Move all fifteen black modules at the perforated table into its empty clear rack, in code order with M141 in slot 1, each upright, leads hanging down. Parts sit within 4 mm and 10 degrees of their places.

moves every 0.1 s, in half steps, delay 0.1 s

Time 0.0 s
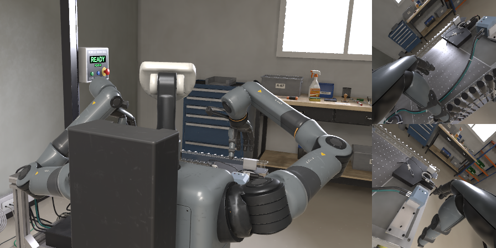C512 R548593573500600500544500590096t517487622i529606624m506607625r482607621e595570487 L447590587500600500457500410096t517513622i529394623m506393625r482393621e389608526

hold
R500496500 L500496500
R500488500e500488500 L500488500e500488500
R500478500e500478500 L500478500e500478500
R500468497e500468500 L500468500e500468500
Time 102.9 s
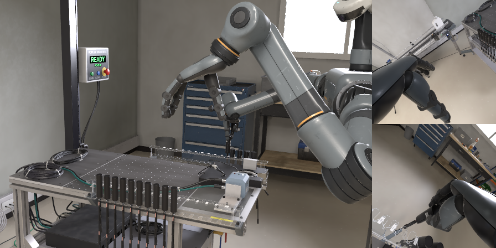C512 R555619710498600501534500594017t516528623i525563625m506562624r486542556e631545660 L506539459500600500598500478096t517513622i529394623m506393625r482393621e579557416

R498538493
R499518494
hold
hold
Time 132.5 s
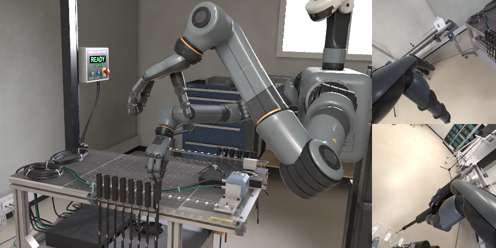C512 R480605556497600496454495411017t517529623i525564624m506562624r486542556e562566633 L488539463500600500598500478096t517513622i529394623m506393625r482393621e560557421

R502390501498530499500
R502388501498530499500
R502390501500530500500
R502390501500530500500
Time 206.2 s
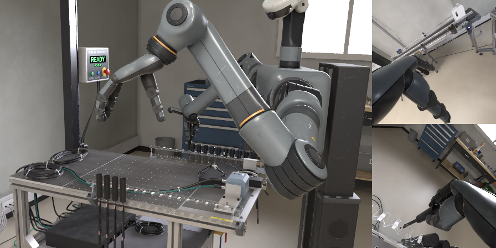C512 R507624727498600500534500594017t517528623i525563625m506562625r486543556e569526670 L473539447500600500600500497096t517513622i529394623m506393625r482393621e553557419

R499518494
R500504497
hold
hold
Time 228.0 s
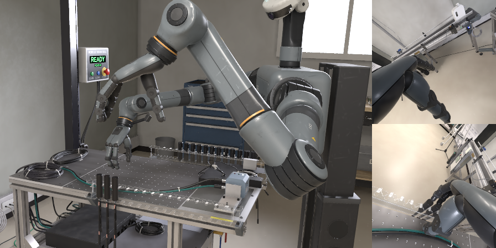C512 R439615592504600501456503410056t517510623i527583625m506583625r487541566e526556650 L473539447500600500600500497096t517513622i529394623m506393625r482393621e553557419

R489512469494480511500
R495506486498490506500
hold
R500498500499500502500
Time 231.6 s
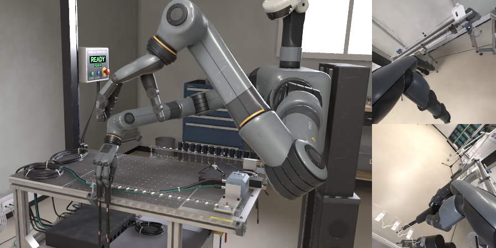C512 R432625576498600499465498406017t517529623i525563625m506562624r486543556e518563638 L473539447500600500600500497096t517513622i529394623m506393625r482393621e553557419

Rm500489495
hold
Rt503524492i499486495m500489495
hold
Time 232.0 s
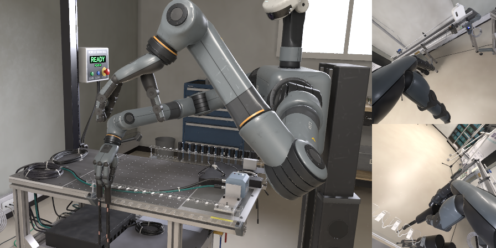C512 R432625576498600499465498406017t517529623i525563625m506562624r486543556e518563638 L473539447500600500600500497096t517513622i529394623m506393625r482393621e553557419

hold
hold
Rt503523493m500490496
hold
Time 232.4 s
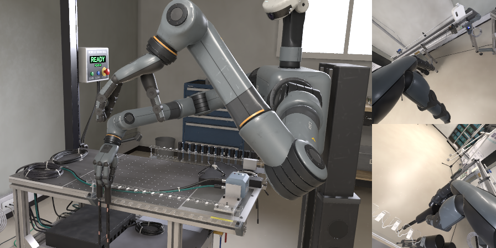C512 R432625576498600499465498406017t517529623i525563625m506562624r486543556e518563638 L473539447500600500600500497096t517513622i529394623m506393625r482393621e553557419

R498488499500502500500
R498474496497502500500
R498450493494504501500t503522493i499487496m500491496
R497428490494508501500t503521493
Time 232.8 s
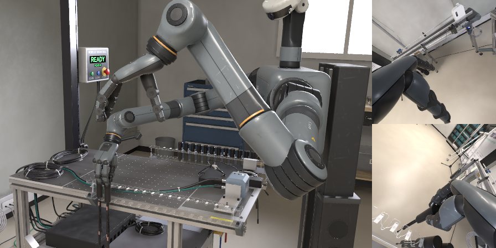C512 R432622575498600497464497407017t517528623i525563625m506562624r486543556e518561639 L473539447500600500600500497096t517513622i529394623m506393625r482393621e553557419

R496408492497512500500i499488496e501462521
R500396497498516499500e503454525
R503390500498520499500e505454526
R502390501500520500500e506456522
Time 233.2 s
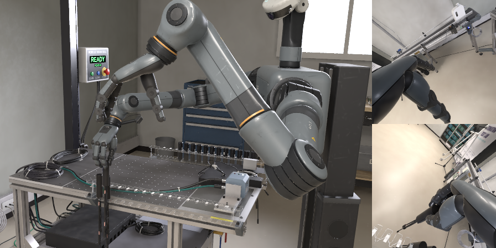C512 R432601574497600495454494411017t517528623i525563625m506562624r486543556e519552644 L473539447500600500600500497096t517513622i529394623m506393625r482393621e553557419

R502392501500518500500e502452517
R502390501500520500500e500452513
R502390501500520500500
R502388501500520500500
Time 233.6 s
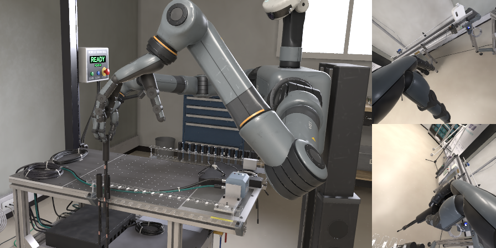C512 R432577574496600495442494419017t517528623i525563625m506562624r486543556e520542647 L473539447500600500600500497096t517513622i529394623m506393625r482393621e553557419

R504390505498520499500
R507390510498522499500
R511396526501526498500
R516400542501530498500
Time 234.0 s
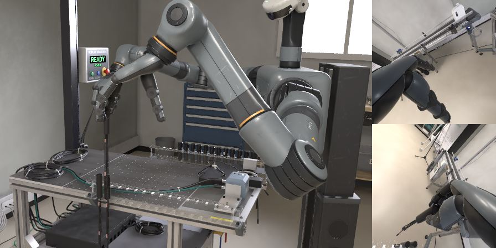C512 R433553576496600495429494430017t517528623i525563625m506562624r486543556e520533649 L473539447500600500600500497096t517513622i529394623m506393625r482393621e553557419

R522418560500534500500e535454530
R529434577500536500500
R536454591500536500500
R539474598498536499500
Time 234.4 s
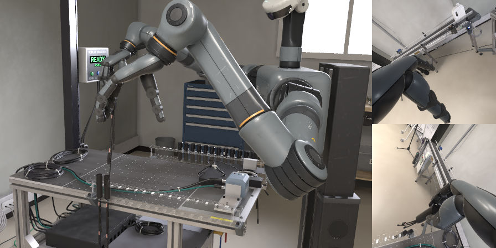C512 R439537590495600496413494450017t517528623i525563625m506562624r486543556e531525657 L473539446500600500600500497096t517513622i529394623m506393625r482393621e553557419

R536488601500536497500
R537496604501536498500
R538500602501534498500
R539500603501534498500
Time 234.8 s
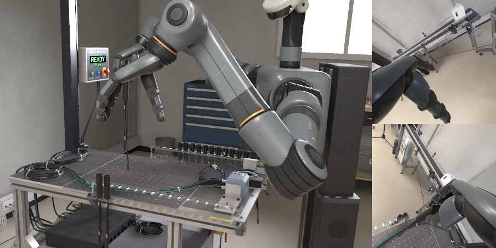C512 R448535615495600496403494479017t517528623i525563625m506562624r486543556e548520665 L473539447500600500600500497096t517513622i529394623m506393625r482393621e553557419

R539500603498534499500
R539498600498532499500
R538500602501534498500
R538500605501534498500
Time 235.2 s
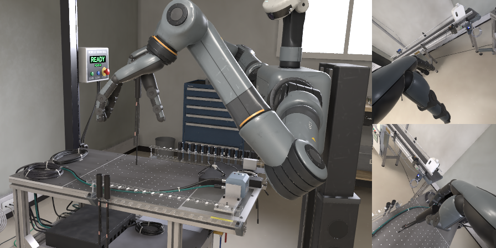C512 R456535637494600497400495504017t517528623i525563625m506562624r486543556e567511666 L473538447500600500600500497096t517513622i529394623m506393625r482393621e553557419

R539500603501534498500
R539498603500534500500
R538498602500534500500
R538500602501534498500e538480486
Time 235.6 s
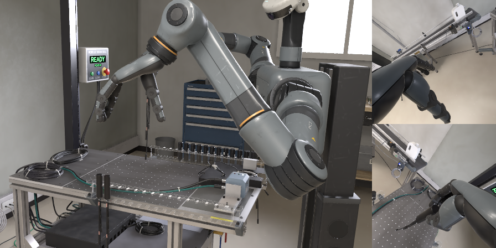C512 R464535657494600498403495526017t517528623i525563625m506562624r486543556e581502662 L473539447500600500600500497096t517513622i529394623m506393625r482393621e553557419

R539500603501534498500
R538500602500534500500
R539502603500536500500
R536500601501534498500
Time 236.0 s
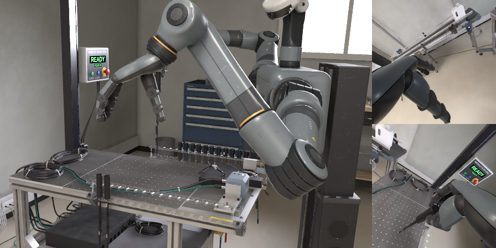C512 R472535680494600499413496550017t517528623i525563625m506562624r486543556e587499659 L473539447500600500600500497096t517513622i529394623m506393625r482393621e553557419

R538500602501534498500
R538500602501534498500
R538500602501534498500
R538500602500534500500
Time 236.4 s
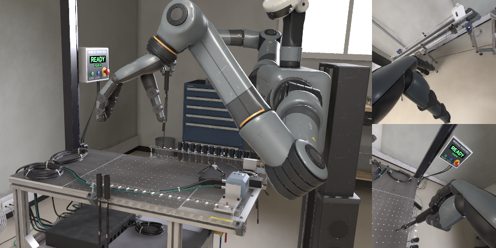C512 R480536702495600500429497570017t517528623i525563625m506562624r486543556e587498659 L473539447500600500600500497096t517513622i529394623m506393625r482393621e553557419

R537506599500534500500
R536516595501538498500
R531530584501538498500
R527546573501538498500
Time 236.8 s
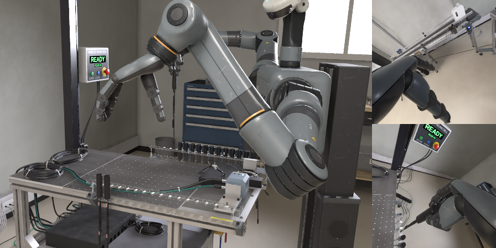C512 R489539726495600500453498588017t517528623i525563625m506562624r486543556e583501661 L473538447500600500600500497096t517513622i529394623m506393625r482393621e553557419

R522564560501538498500
R514582544501538498500
R508596526501536498500
R503604512503534500500
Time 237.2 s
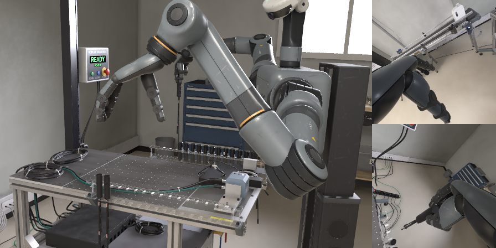C512 R492554736496600500477499597017t517528623i525563625m506562624r486543556e578505663 L473539447500600500600500497096t517513622i529394623m506393625r482393621e553557419

R500608500503532500500
R498608496501530498500
R498608496501530498500
R496610495500530500500
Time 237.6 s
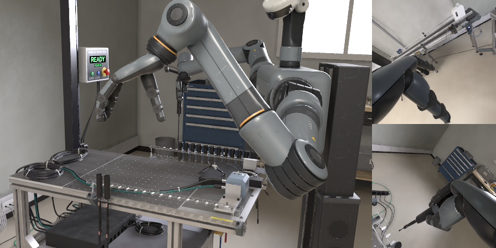C512 R492577736497600501501499600017t517528623i525563625m506562624r486543556e572514667 L473539447500600500600500497096t517513622i529394623m506393625r482393621e553557419

R496608495500530500500
R499608494501528498500
R498608493501526498500
R496606492500526500500
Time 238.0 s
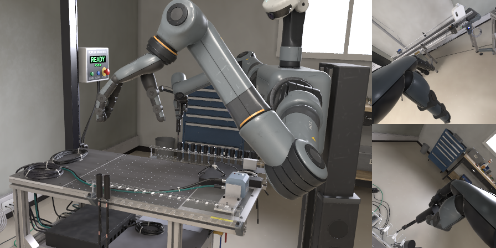C512 R492601735498600501523499597017t517528623i525563625m506562624r486543556e564528669 L473539447500600500600500497096t517513622i529394623m506393625r482393621e553557419

R497600490500520500500
R496592489e471550495
R497570490503502500500
R497544490
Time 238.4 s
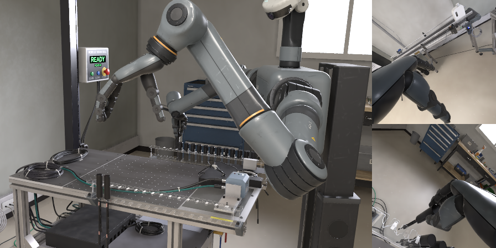C512 R490624733499600501534499594017t517528623i525563625m506562624r486543556e557540669 L473539447500600500600500497096t517513622i529394623m506393625r482393621e553557419

R501524496
hold
hold
hold
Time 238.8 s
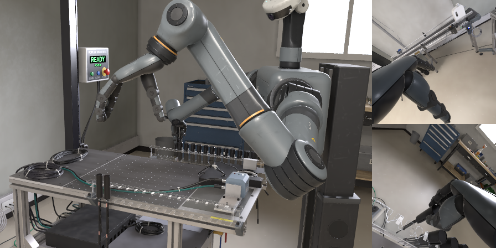C512 R490627732499600502534499594017t517528623i525563625m506562624r486543556e557542668 L473538447500600500600500497096t517513622i529394623m506393625r482393621e553557419

hold
hold
hold
hold
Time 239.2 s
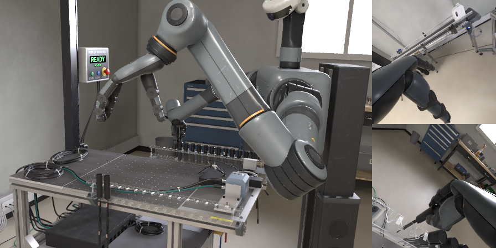C512 R490627732499600502534499594017t517528623i525563625m506562624r486543556e557542668 L473539447500600500600500497096t517513622i529394623m506393625r482393621e553557419

R496498489499500502500
R493498480
R491496476497500500500
R489498471
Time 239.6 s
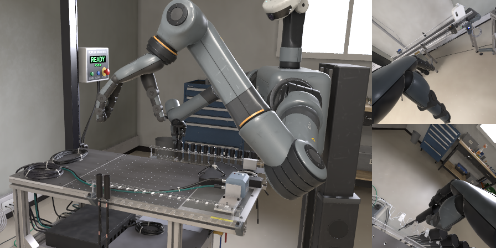C512 R489627730498600501534500594017t517528623i525563625m506562624r486543556e557541669 L473539447500600500600500497096t517513622i529394623m506393625r482393621e553557419

R489498471
R489500474
R493504482
R496508489
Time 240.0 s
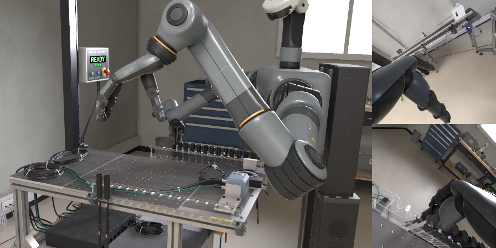C512 R487627724498600500534501594017t517528623i525563625m506562624r486543556e557540669 L473539447500600500600500497096t517513622i529394623m506393625r482393621e553557419

hold
hold
hold
hold
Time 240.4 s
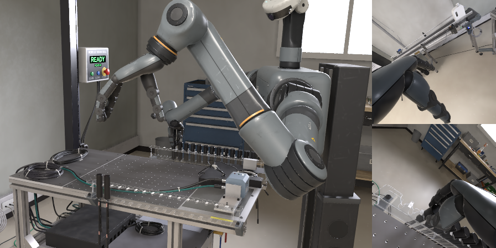C512 R487628723498600500534501594017t517528623i525563625m506562624r486543556e557541668 L473539447500600500600500497096t517513622i529394623m506393625r482393621e553557419

hold
hold
hold
R500500500500502500500t501514496i499491497m500494498
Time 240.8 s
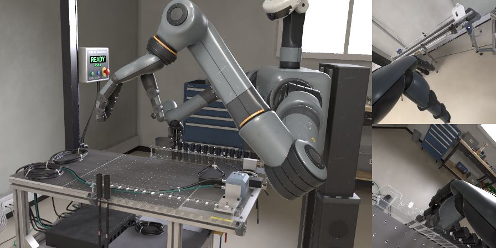C512 R487628723498600500534501594017t517528623i525563625m506562624r486543556e557541668 L473539447500600500600500497096t517513622i529394623m506393625r482393621e553557419

Rt500503499i500498499m500499499
Rt500499500i500501500m500501500
R501496498t500499500i500502500m500501500
R501484498t500499500i500502500m500502500
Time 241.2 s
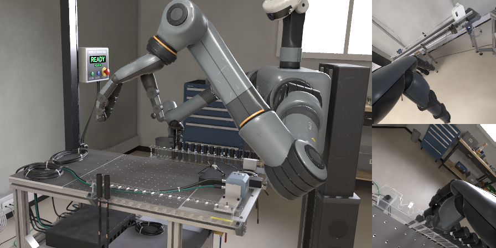C512 R487628723498600500535501594021t516526624i525564625m506563624r486543556e557541668 L473539447500600500600500497096t517513622i529394623m506393625r482393621e553557419

R500468500500498500500t500498500i500502500m500502500
R498446493498494499500t500494500i501507500m500508500r500499502
R493432482492488497500t500489500i501511500m500512500r500498506
R478440453483470492500t500486500i501515500m500516500r500497507
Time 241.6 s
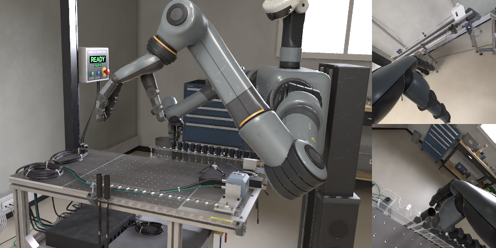C512 R486617721499600498530502595035t516520624i526572625m506571625r487541559e560534669 L473539447500600500600500497096t517513622i529394623m506393625r482393621e553557419

R463458424474450488500t500490500r500499506
R454468409470438487500r500500504
R452470405470434487500r500500503
R451474402473434489500r500500502
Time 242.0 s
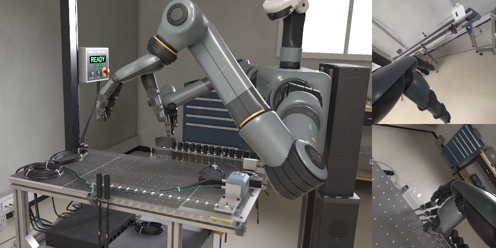C512 R479610705511598483494518598055t516511624i527583625m506583625r487540565e561529669 L473539447500600500600500497096t517513622i529394623m506393625r482393621e553557419

R453478401474436491500
R451482400475434493500e478498496
R451484400476432495500
R452488398480432497500
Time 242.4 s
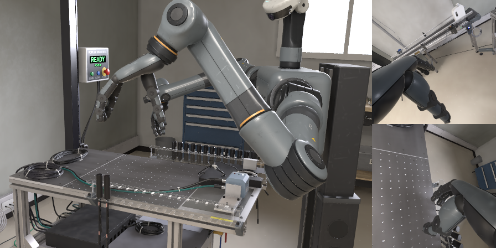C512 R469605683527593476450535579056t516510624i527583625m506583625r487540567e557529668 L473538447500600500600500497096t517513622i529394623m506393625r482393621e553557419

R453492396481432498500
R453496396482430501500
R453498396482430504500
R455502395484430508500
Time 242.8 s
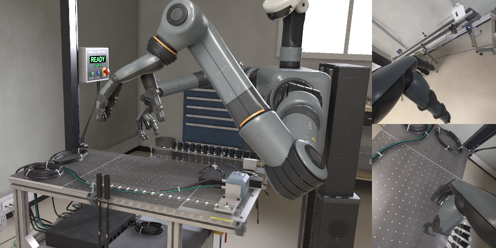C512 R458603658540590483416544532056t516510624i527583625m506583625r487540567e549534666 L473539447500600500600500497096t517513622i529394623m506393625r482393621e553557419

R455504395486432509500
R456508393486432512500
R456512396486432515500
R456516396487432517500e455530473
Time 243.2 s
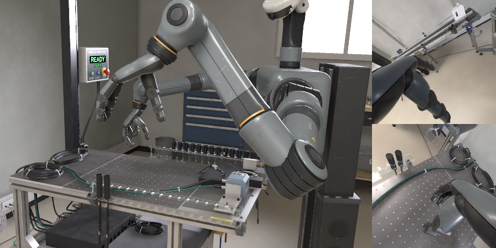C512 R448605635538593495409536481056t516510624i527583625m506583625r487540567e539542662 L473539447500600500600500497096t517513622i529394623m506393625r482393621e553557419

R458518397488432519500e451530468
R459520398487434520500e454534465
R461524400487434523500e455536460
R461528400487434527500
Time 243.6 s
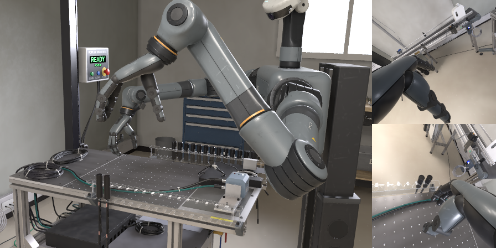C512 R438609613523597503426520436056t516510624i527583625m506583625r487540567e529549654 L473539447500600500600500497096t517513622i529394623m506393625r482393621e553557419

R464530405487438527500
R469528419488446526500
R474524432490456523500
R481518453492468517500
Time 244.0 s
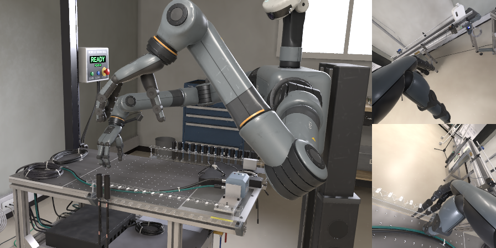C512 R431615596505600501453504412056t516510624i527583625m506583625r487540567e521557644 L473539447500600500600500497096t517513622i529394623m506393625r482393621e553557419

R487512470494480511500
R495506486498490506500
hold
hold
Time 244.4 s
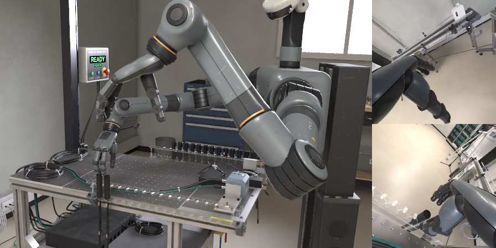C512 R428617590498600499465498406056t516510624i527583625m506583625r487540567e519559641 L473539447500600500600500497096t517513622i529394623m506393625r482393621e553557419

hold
R500510500t500503500i500498500m500497500
R500522500t500509500i499492500m500492500
R502536501t500512500i499488500m500488500
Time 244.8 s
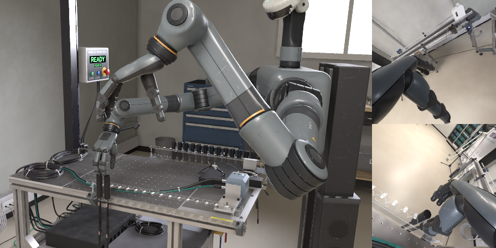C512 R428619590498600499465498406050t516513624i527580625m506579625r487540567e519560641 L473539447500600500600500497096t517513622i529394623m506393625r482393621e553557419

R502542501t500511500i499488500m500488500
R502536501t500510500i499487500m500488500
R500526500t500510500i499494500m500490500
R500514500t500509500i499493500m500495500
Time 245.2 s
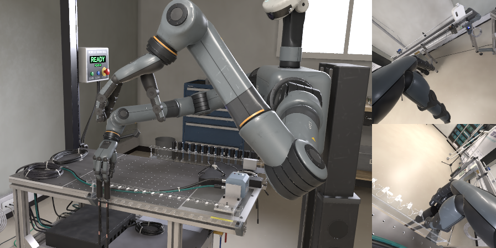C512 R428627590499600499465498406021t516526624i525565625m506564625r487540567e519563638 L473539447500600500600500497096t517513622i529394623m506393625r482393621e553557419

R500504500t501499499i500497499m500500499
R497496490t502511496i499491497m500494497r500500499
R492492481t503524491i499486495m500489495r500500497
R489490474t502523492i499488496
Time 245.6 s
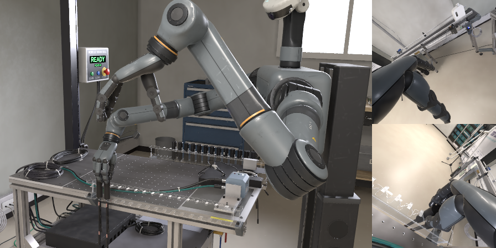C512 R428627589499600499465498407018t517528623i525563625m506562624r487540565e518563637 L473539447500600500600500497096t517513622i529394623m506393625r482393621e553557419

R489490471t502523493i499487496r500500497e490492487
R491492473t503522493r500500497e490492487
R491494473r500500497e488496483
R491498473t504525491i499486495m500489495r500500497e489500481
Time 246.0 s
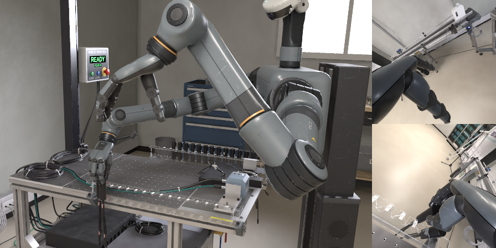C512 R426625582499600499465498406018t516528623i525563625m506562624r487540561e515562634 L473539447500600500600500497096t517513622i529394623m506393625r482393621e553557419

R489498474t504527490i499485494r500500497e491498483
R494498485500500503500t504529489i499484494m500488495
R498498496t504528489r500501498
R502500501
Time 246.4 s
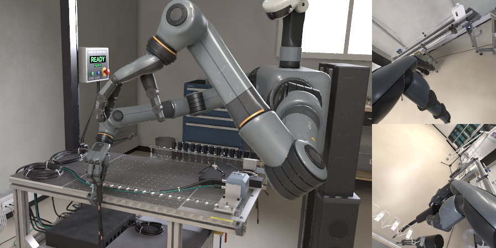C512 R424625579498600499465498406017t516529623i525563625m506562624r487541558e514562632 L473539446500600500600500497096t517513622i529394623m506393625r482393621e553557419

Rt504527490r500501499
hold
Rt504526491i499485495r500501499
hold
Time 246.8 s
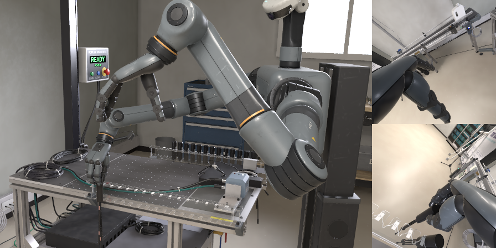C512 R424625579497600499465498406017t516529623i525563625m506562624r487542557e514562632 L473539447500600500600500497096t517513622i529394623m506393625r482393621e553557419

R499500502t504524491m500489495r500501499
hold
Rt504523492i499486495m500490496
hold
